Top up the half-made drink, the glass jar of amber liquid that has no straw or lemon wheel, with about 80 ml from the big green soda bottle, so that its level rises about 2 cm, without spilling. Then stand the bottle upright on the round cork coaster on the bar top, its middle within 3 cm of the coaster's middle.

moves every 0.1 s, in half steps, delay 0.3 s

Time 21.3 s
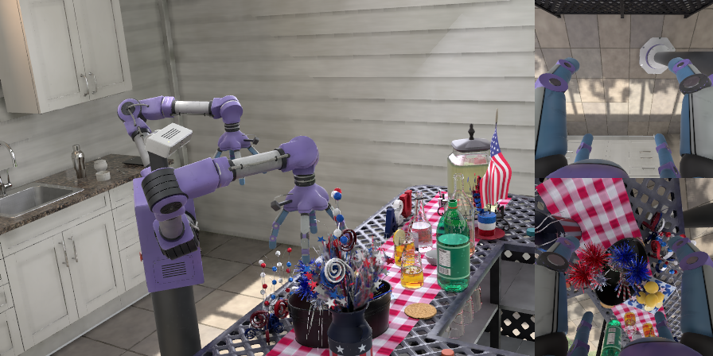C516 R516682696500600500516500599195t500390679i609500679m500609679r391500679 L455682894500600500521500402195t500610679i610500679m500390679r390500679

hold
R503496504503500499500
R510490507508500497500
R518478513513498495500
R529468518519498491500
R538456527527498489500
R547444531531496486500
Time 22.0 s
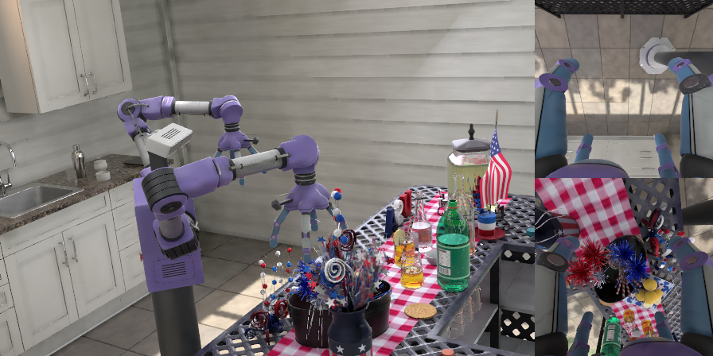C516 R518680697502600505516494599195t500390679i609500679m500609679r391500679 L455682894500600500521500402195t500610679i610500679m500390679r390500679

R551436533533496482500
R552434535534496479500
R552434535535494477500
R552436535532494475500
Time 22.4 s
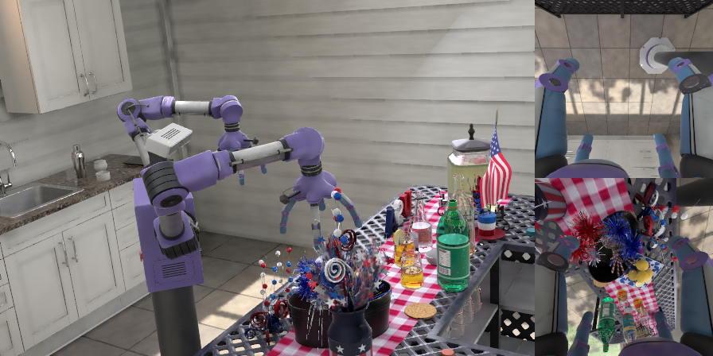C516 R528669705510596526512473596195t500390679i609500679m500609679r391500679 L455682894500600500521500402195t500610679i610500679m500390679r390500679

R551438537530494474500
R548440538531492472500
R548446538529492472500
R547452542529492472500
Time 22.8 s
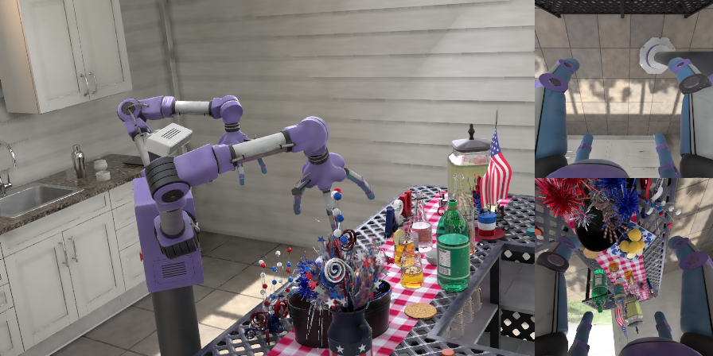C516 R539655713523585547502452588195t500390679i609500679m500609679r391500679 L455682894500600500521500402195t500610679i610500679m500390679r390500679

R544454543528492469500
R540458541528494469500
R537464539528494469500
R534468540526496468500
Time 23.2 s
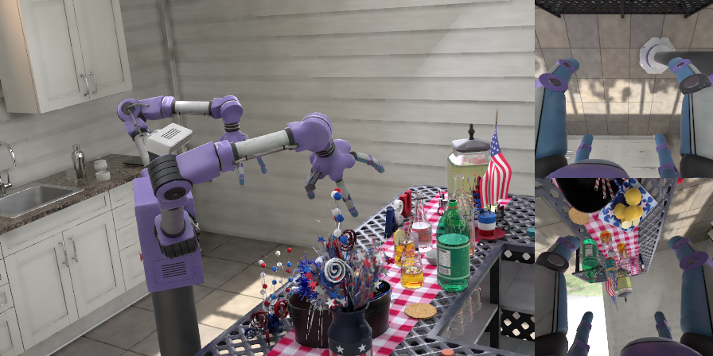C516 R549644722535569564485437576195t500390679i609500679m500609679r391500679 L455682894500600500521500402195t500610679i610500679m500390679r390500679

R531470539526498468500
R525472536526500468500
R521472532526502468500
R519470526524504467500
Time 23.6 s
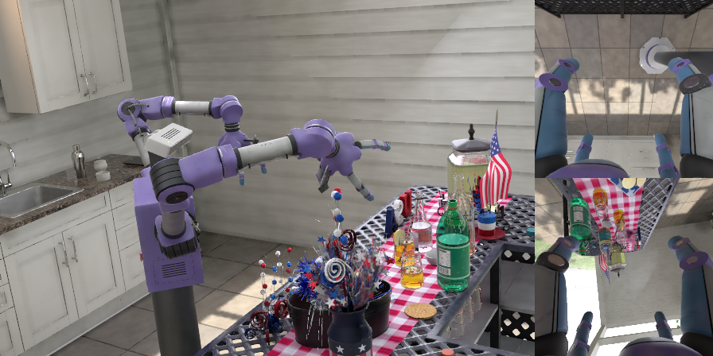C516 R556636731545547576468430563195t500390679i609500679m500609679r391500679 L455682894500600500521500402195t500610679i610500679m500390679r390500679

R514468522524508467500
R509468518523510469500
R504466511524512472500
R502464505524516472500
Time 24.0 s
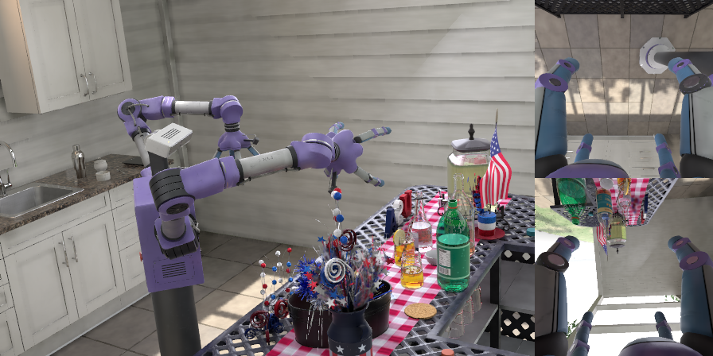C516 R561629737556522580453429552195t500390679i609500679m500609679r391500679 L455682894500600500521500402195t500610679i610500679m500390679r390500679

R496460500523518471500
R492458494522520473500
R488454488521524474500
R482452481520526476500
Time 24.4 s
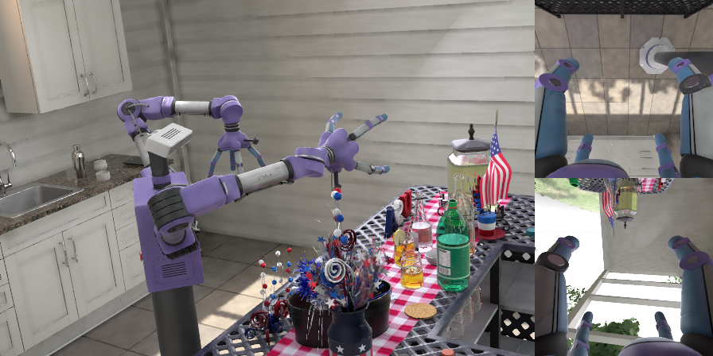C516 R562620738566497575444431546195t500390679i610500679m500609679r391500679 L455682894500600500521500402195t500610679i610500679m500390679r390500679

R481454480517522482500
R482466483512518488500
R484476488506514492500
R484478488505512494500
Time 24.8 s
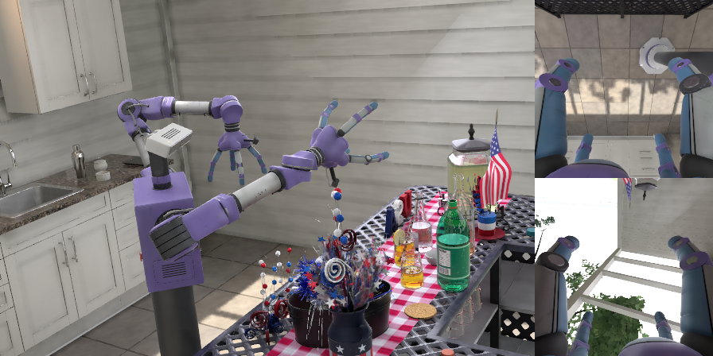C516 R559609734575476561441434547195t500390679i610500679m500609679r391500679 L455682894500600500521500402195t500610679i610500679m500390679r390500679

R484478486505510494500
R476468480506514492500
R464452474506520492500
R457442469506524492500
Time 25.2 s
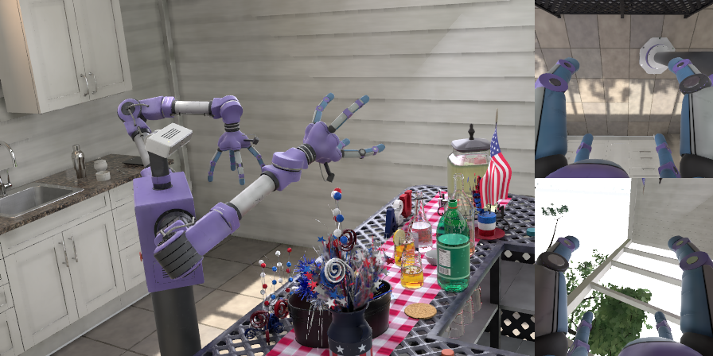C516 R556604731580470553443435550195t500390679i610500679m500609679r391500679 L455682894500600500521500402195t500610679i610500679m500390679r390500679

R460446472502520492500
R467454480498514495500
R472462485495510496500
R471462486495510496500
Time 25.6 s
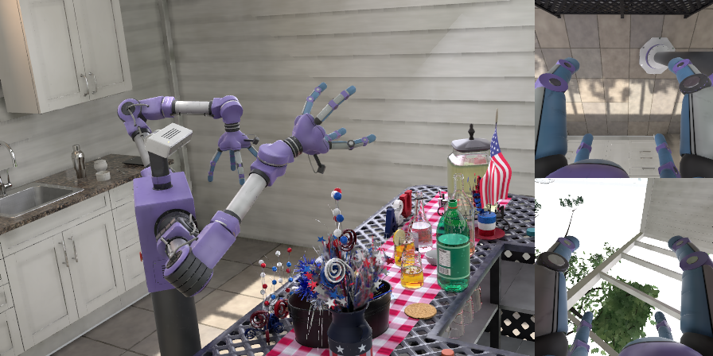C516 R548593725585464539447437556195t500390679i610500679m500609679r391500679 L455682894500600500521500402195t500610679i610500679m500390679r390500679

R475456484493510497500
R474448481488510497500
R473442483486508498500
R481440480485506500500
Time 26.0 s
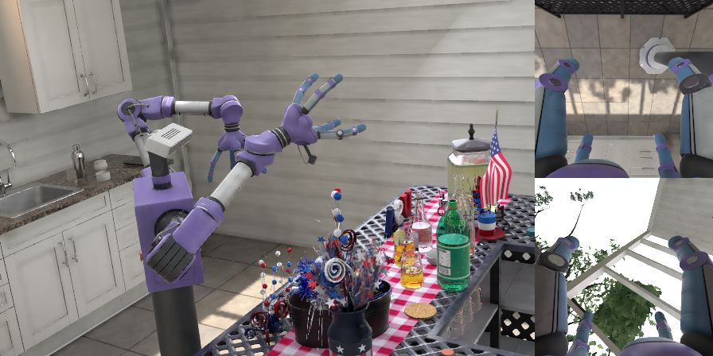C516 R543585721587464534450440563195t500390679i610500679m500609679r391500679 L455682894500600500521500402195t500610679i610500679m500390679r390500679

R491438481480506500500
R500436482478506501500
R510438483477506502500
R529442485476506509500
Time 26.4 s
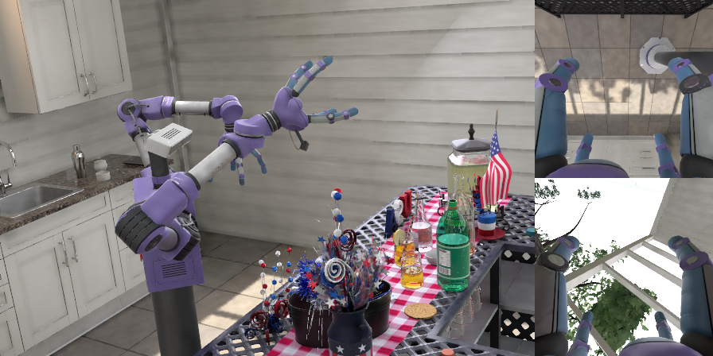C516 R539572717588467534454449572195t500390679i610500679m500609679r391500679 L455682894500600500521500402195t500610679i610500679m500390679r390500679

R552444487472506513500
R581442492466506521500
R614444502458508529500
R643456520453506535500
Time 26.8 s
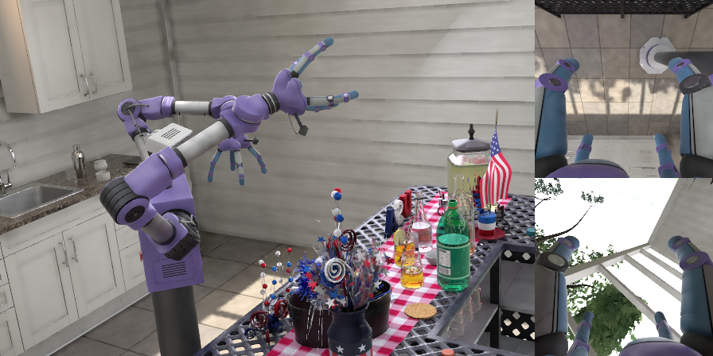C516 R542565714591475534458456579195t500390679i610500679m500609679r391500679 L455682894500600500521500402195t500610679i610500679m500390679r390500679

R666472536450504545500
R680494549451502552500
R680514560453502562500
R660526564461504570500
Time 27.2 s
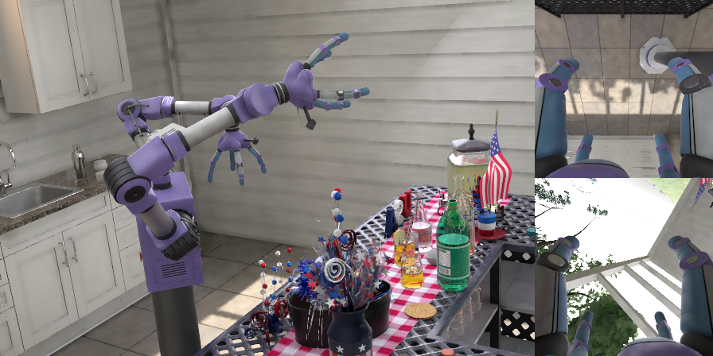C516 R555565711594486530467463587195t500390679i610500679m500609679r391500679 L455682894500600500521500402195t500610679i610500679m500390679r390500679

R632520568469506576500
R617514577474510585500
R625516587470512592500
R630518594468516597500
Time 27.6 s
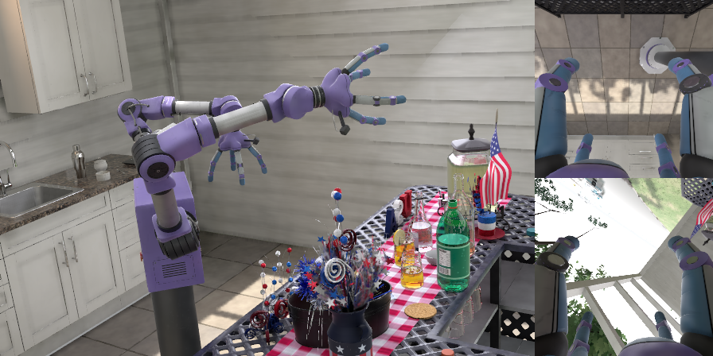C516 R578580713596499527473477594195t500390679i610500679m500609679r391500679 L455682894500600500521500402195t500610679i610500679m500390679r390500679

R630516600463520602500
R630516609461524607500
R634518616458530613500
R635518623457536617500
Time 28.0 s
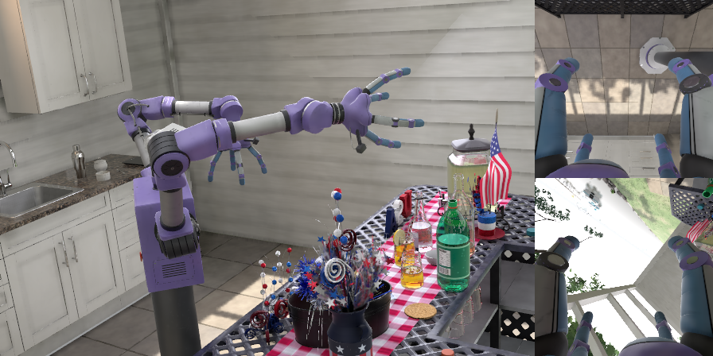C516 R590599714596510526476482595195t500390679i610500679m500609679r391500679 L455682894500600500521500402195t500610679i610500679m500390679r390500679

R638518631453542619500
R640520640450548622500
R643524648446554625500
R645524656441560627500
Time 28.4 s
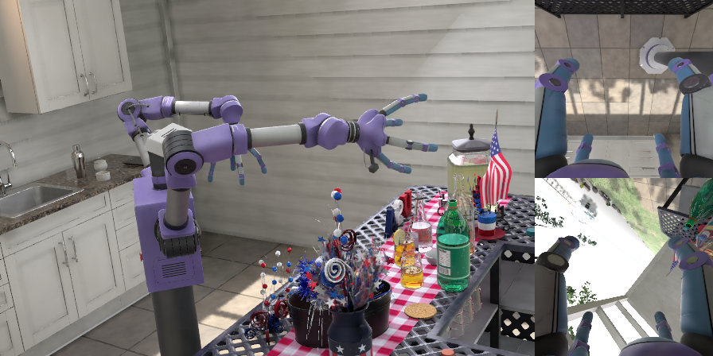C516 R599619716594521526476487596195t500390679i610500679m500609679r391500679 L455682894500600500521500402195t500610679i610500679m500390679r390500679

R649526667434566626500
R652528679429572628500
R657532693423580627500
R662532706417586625500
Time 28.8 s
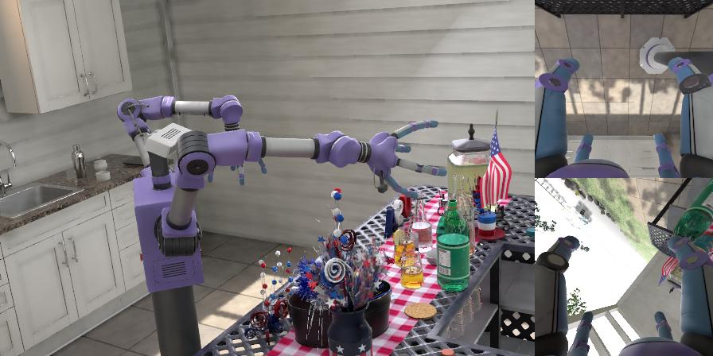C516 R605639719592529526475494597195t500390679i610500679m500609679r391500679 L455682894500600500521500402195t500610679i610500679m500390679r390500679

R667536724412594622500
R674538742406600620500
R681538764401608613500
R690532783399614603500
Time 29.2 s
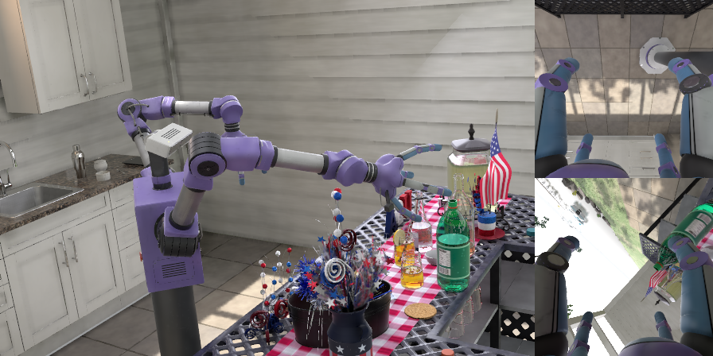C516 R607658722590535526471505596195t500390679i610500679m500609679r391500679 L455682894500600500521500402195t500610679i610500679m500390679r390500679

R698542804394618594500
R703538811396624590500
R706520815398628585500
R707508813404634583500
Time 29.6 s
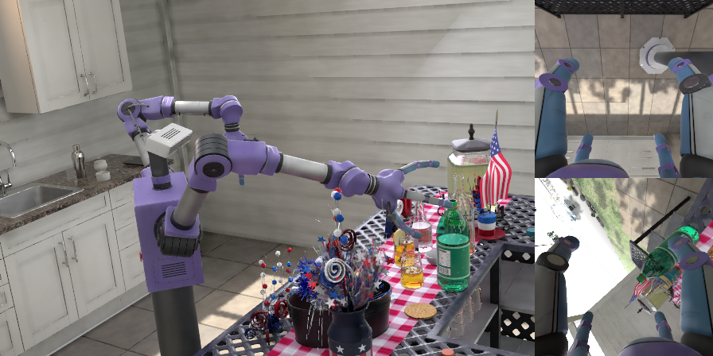C516 R606671725587541527464517592195t500390679i610500679m500609679r390500679 L455682894500600500521500402195t500610679i610500679m500390679r390500679

R712490807
hold
hold
R500500500500500500500
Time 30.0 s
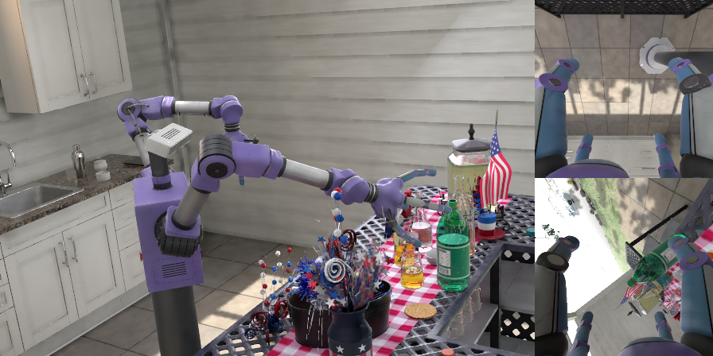C516 R605675726587542527462523590195t500390679i610500679m500609679r390500679 L455682894500600500521500402195t500610679i610500679m500390679r390500679

hold
hold
hold
hold
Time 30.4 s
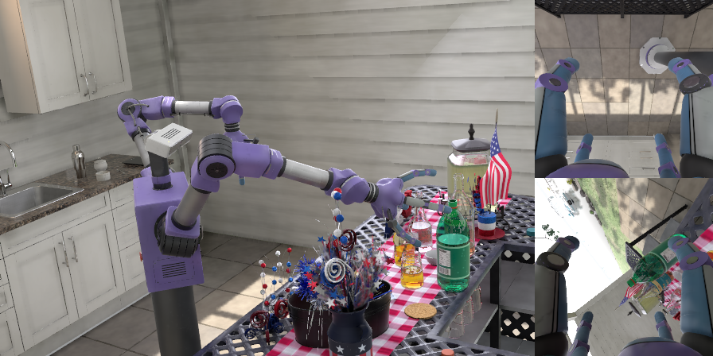C516 R605675726587542527462522590195t500390679i610500679m500609679r390500679 L455682894500600500521500402195t500610679i610500679m500390679r390500679

R490490498502498501500
R479478497505498504500
R466464493508496506500
R453454491509496509500
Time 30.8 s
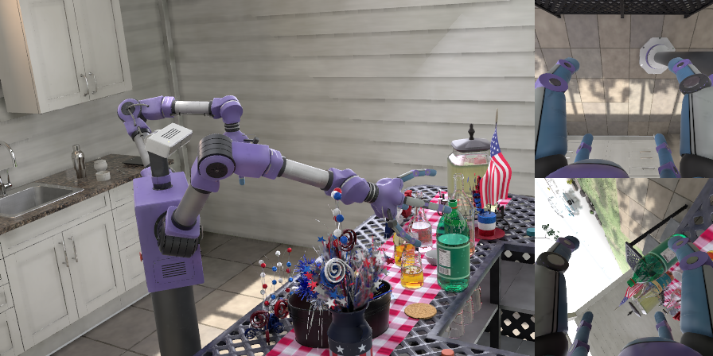C516 R604674726587542527461522590195t500390679i610500679m500609679r390500679 L455682894500600500521500402195t500610679i610500679m500390679r390500679

R436446486510496511500
R421440481511496514500
R415440474511498514500
R412442470510500516500
